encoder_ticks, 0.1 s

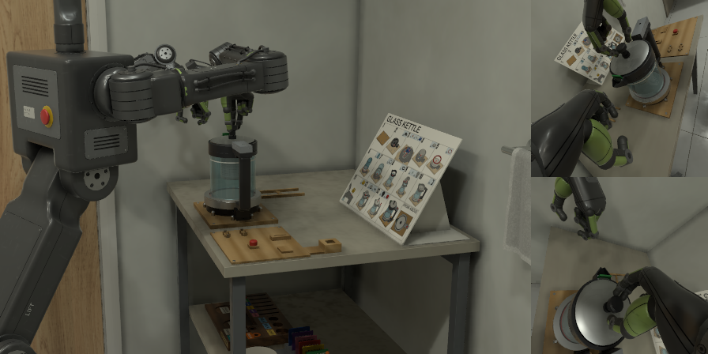R joints 96 16 -91 89 69 -65 49, 539 49 248, -1 0 -100, 87 49 -1, 33, tips 15 23 124, 24 71 125, 7 70 125, -10 42 59, -21 40 53. L joints 63 42 -39 76 87 -89 -44, 555 249 220, -1 2 -100, -37 93 2, 20, tips 17 -23 106, 17 -72 107, 6 -44 74, -10 -40 66, -21 -39 60. Torso joints 452. Base. Camera -842 -1546 623, 67 71 -24, 73 -69 0
3142,2234,1017,3061,2838,1306,2608,33,15,23,124,24,71,125,7,70,125,-10,42,59,-21,40,53,2769,2520,1603,2913,3037,1036,1553,20,17,-23,106,17,-72,107,6,-44,74,-10,-40,66,-21,-39,60,452,0,0,2048

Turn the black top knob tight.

3112,2259,1050,3003,2999,1388,2234,33,15,22,124,24,71,125,7,70,125,-10,40,61,-21,39,57,2767,2520,1603,2912,3036,1037,1551,20,17,-22,106,17,-72,108,6,-44,74,-10,-40,66,-21,-39,60,454,0,0,2048
